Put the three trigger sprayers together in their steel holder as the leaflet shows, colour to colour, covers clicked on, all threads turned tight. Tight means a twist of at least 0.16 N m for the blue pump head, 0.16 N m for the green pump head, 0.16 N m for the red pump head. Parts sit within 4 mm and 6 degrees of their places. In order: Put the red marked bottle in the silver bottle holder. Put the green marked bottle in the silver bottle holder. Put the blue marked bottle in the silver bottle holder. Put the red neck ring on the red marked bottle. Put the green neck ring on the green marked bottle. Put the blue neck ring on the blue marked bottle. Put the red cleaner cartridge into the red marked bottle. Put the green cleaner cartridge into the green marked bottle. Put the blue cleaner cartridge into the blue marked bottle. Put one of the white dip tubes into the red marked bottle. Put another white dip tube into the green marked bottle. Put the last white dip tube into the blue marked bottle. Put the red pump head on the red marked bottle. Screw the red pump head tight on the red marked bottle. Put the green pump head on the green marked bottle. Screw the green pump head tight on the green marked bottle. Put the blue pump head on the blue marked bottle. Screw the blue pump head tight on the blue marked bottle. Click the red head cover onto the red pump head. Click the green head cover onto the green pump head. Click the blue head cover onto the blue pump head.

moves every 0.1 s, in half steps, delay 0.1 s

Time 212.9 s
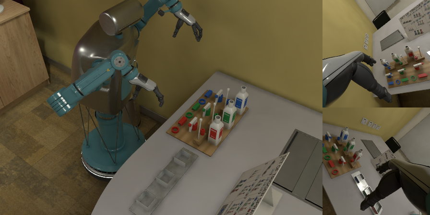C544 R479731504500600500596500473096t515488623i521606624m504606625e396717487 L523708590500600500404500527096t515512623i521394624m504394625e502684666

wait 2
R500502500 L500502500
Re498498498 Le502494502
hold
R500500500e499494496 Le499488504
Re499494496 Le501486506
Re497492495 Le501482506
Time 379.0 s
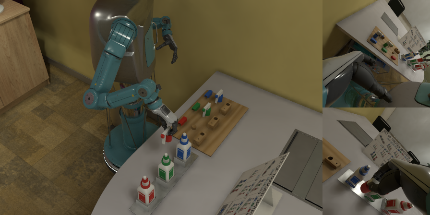C544 R500763491500600501581500441010t515533624i521557625m504558625e419749525 L499774650454522414423442526096t515512623i521394624m504394625e430751706

R448464414
R453464411
R457466408
R462466407
R466466405
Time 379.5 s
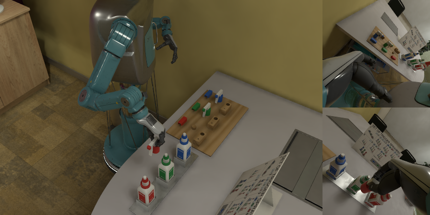C544 R487754467500600501581500441010t515533624i521557625m504558625e416741518 L499774650454522414423442526096t515512623i521394624m504394625e430751706

R471466402498500500500
R473470401
R475486403
R477508412
R485534442498500502500
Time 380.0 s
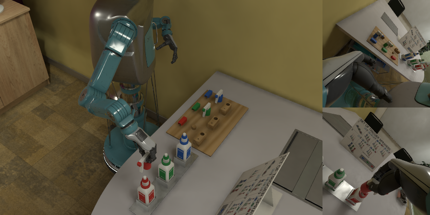C544 R479748441501600501581500442010t515533624i521557625m504558625e420731506 L499774650454522414423442526096t515512623i521394624m504394625e430751706

R493550476
R497540495
R500520500
hold
hold
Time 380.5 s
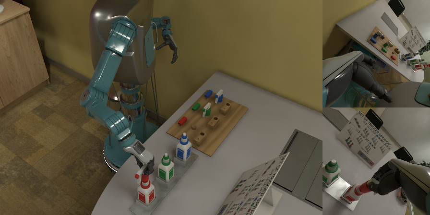C544 R477756436500600500581500442010t515533624i521557625m504558625e422731505 L499774650454522414423442526096t515512623i521394624m504394625e430751706

hold
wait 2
R500502500502506500500
R502506500502510498500
R502512500
R500518500
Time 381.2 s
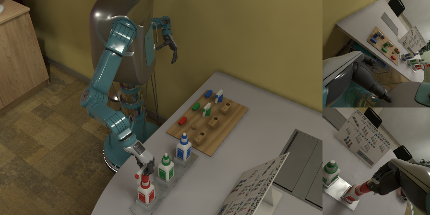C544 R478756436500600501579500439010t515533624i521557625m504558625e422732506 L499774650454522414423442526096t515512623i521394624m504394625e430751706

R500518500
R500514500m500498499
R500516500
R500518500
R500514500
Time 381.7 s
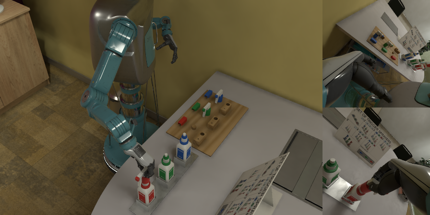C544 R478761436501600501578500438010t515533624i521557625m504559625e422733507 L499774650454522414423442526096t515512623i521394624m504394625e430751706

hold
hold
hold
hold
R500504500500544500500
R498504498500586500500
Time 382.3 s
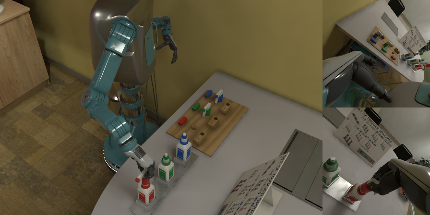C544 R478762436501600501576500435010t515533624i521556625m504559625e422734507 L499774650454522414423442526096t515512623i521394624m504394625e430751706

R498504498500604500500
R500504498500606500500
R498504498500606500500
R498504498500606500500
R498504498500606502500
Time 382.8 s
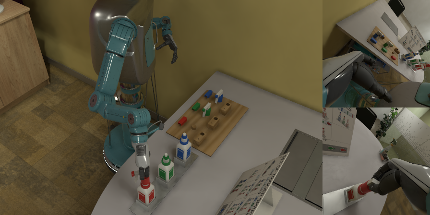C544 R478762435501600500494500400010t514533624i521556625m504560625e429740509 L499774650454522414423442526096t515512623i521394624m504394625e430751706

R498504498500604502500e577486473
R496504499500594500500
R496504499500584500500
R496502497500576500500e596494497
R496502499500566502500e617504516
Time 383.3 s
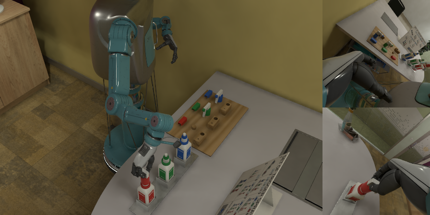C544 R477762434501600499421500439010t514533624i521556625m504560625e448737503 L499774650454522414423442526096t515512623i521394624m504394625e430751706

R499504504502558502500e613494517
R499504504502554502500t504511497i500494498m500495499e591476506
R500504502500546502500
R500504502500526502500e531480498
hold
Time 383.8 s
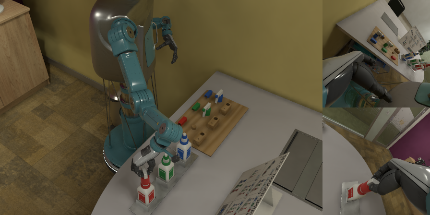C544 R477762435500600499402500482010t515533624i521556625m504559626e472733505 L499774650454522414423442526096t515512623i521394624m504394625e430751706

hold
R500504500
R500504500500496500500t501507498i500496499m500498499
R500504500500486500500t500501500i500499500m500499500e500516510
R500504500500476500500t500499500i500501500m500501500
R500504500502468500500t500499500i500501500m500502500
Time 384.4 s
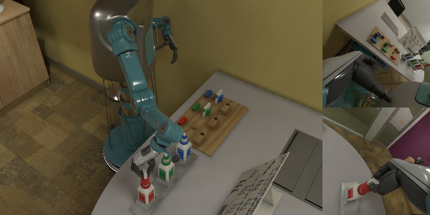C544 R477762435500600499402500479011t515532624i522557626m504559626e474734506 L499774650454522414423442526096t515512623i521394624m504394625e430751706

R500492500502468500500t500498500i500502500m500503500
R500464500t500497500i500502500m500503500
R500450500500480500500t500495500i500507500m500506500
R502466500500446500500t500497500
R502492500500412500500t500499500
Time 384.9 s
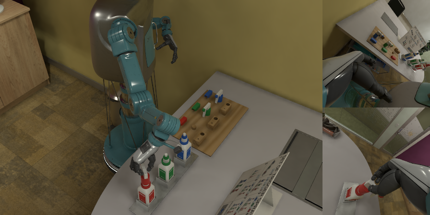C544 R477756435500600500410500457019t515528625i522561626m504563626e471737507 L499774650454522414423442526096t515512623i521394624m504394625e430751706

R500500500500400500500t500501500
R500500500500398500500i499500500
R502500502500398500500
R502500502500398500500
R500500502500398500500
